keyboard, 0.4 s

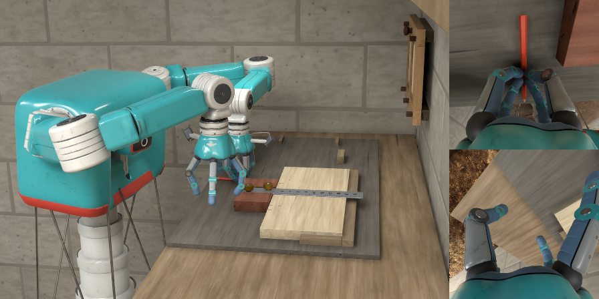R -31 503 1384, 1 100 1, 100 -1 -8, 70, tips 0 -42 123, 96 0 108, 0 42 123, -96 0 109. L 24 620 1805, 1 100 1, 47 0 -88, 7, tips 0 10 123, 11 0 122, 0 -11 123, -10 0 122. Base. Camera 645, -1 29 96, 100 3 0

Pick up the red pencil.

R> x1 L> r25 x7
